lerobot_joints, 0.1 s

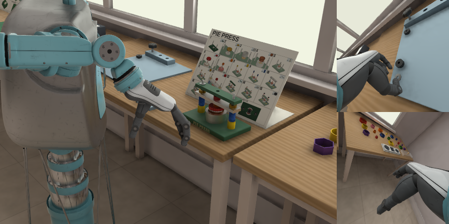R joints 73 135 -62 139 -89 52 -148, 270 -479 258, 0 0 -100, 96 -29 0, 96, tips 15 -12 123, 21 106 124, 4 106 125. L joints 94 131 -120 107 36 -39 78, 145 697 35, 2 3 -100, -36 -93 -3, 20, tips 16 -22 107, 17 -72 107, 6 -43 74. Torso joints 319. Base. Camera 165 -1267 710, 14 89 -44, 99 -15 1
{"right_j1.pos": 73.3, "right_j2.pos": 135.1, "right_j3.pos": -61.6, "right_j4.pos": 139.2, "right_j5.pos": -89.2, "right_j6.pos": 52.1, "right_j7.pos": -148.5, "right_grip.pos": 100, "right_thumb_x.pos": 15.0, "right_thumb_y.pos": -12.0, "right_thumb_z.pos": 123.1, "right_index_x.pos": 21.2, "right_index_y.pos": 105.6, "right_index_z.pos": 124.2, "right_middle_x.pos": 4.0, "right_middle_y.pos": 106.3, "right_middle_z.pos": 125.3, "left_j1.pos": 93.6, "left_j2.pos": 131.1, "left_j3.pos": -119.8, "left_j4.pos": 107.3, "left_j5.pos": 36.0, "left_j6.pos": -39.4, "left_j7.pos": 78.4, "left_grip.pos": 21, "left_thumb_x.pos": 16.2, "left_thumb_y.pos": -22.2, "left_thumb_z.pos": 107.0, "left_index_x.pos": 16.8, "left_index_y.pos": -71.6, "left_index_z.pos": 107.3, "left_middle_x.pos": 6.2, "left_middle_y.pos": -43.4, "left_middle_z.pos": 74.2, "t1.pos": 319.2, "forward.pos": 0.0, "left.pos": 0.0, "turn_left.pos": 0.0}

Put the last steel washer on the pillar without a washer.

{"right_j1.pos": 73.4, "right_j2.pos": 135.1, "right_j3.pos": -61.7, "right_j4.pos": 139.2, "right_j5.pos": -89.2, "right_j6.pos": 52.1, "right_j7.pos": -148.5, "right_grip.pos": 100, "right_thumb_x.pos": 15.0, "right_thumb_y.pos": -12.0, "right_thumb_z.pos": 123.1, "right_index_x.pos": 21.2, "right_index_y.pos": 105.6, "right_index_z.pos": 124.3, "right_middle_x.pos": 4.0, "right_middle_y.pos": 106.3, "right_middle_z.pos": 125.3, "left_j1.pos": 94.9, "left_j2.pos": 130.8, "left_j3.pos": -121.6, "left_j4.pos": 106.3, "left_j5.pos": 34.6, "left_j6.pos": -39.1, "left_j7.pos": 79.4, "left_grip.pos": 21, "left_thumb_x.pos": 16.2, "left_thumb_y.pos": -22.8, "left_thumb_z.pos": 106.9, "left_index_x.pos": 16.8, "left_index_y.pos": -71.6, "left_index_z.pos": 107.2, "left_middle_x.pos": 6.2, "left_middle_y.pos": -43.4, "left_middle_z.pos": 74.3, "t1.pos": 319.2, "forward.pos": 0.0, "left.pos": -0.1, "turn_left.pos": 0.0}
